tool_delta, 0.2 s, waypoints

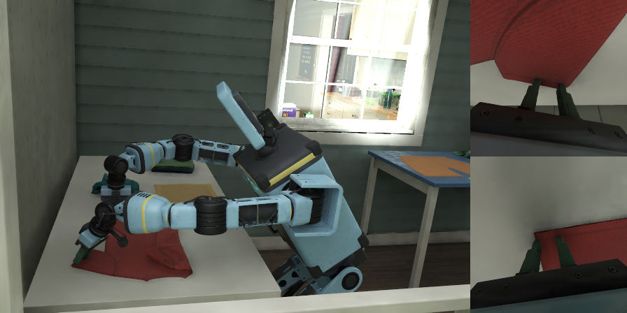R -416 700 1600, 0 100 -1, 97 0 24, 28. L -433 697 1255, -48 87 14, -29 0 -96, 31. Base. Camera 1514, 2 26 97, 100 -8 0

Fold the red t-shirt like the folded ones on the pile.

R500500503500500500495 L501500503500501500495 B500500500
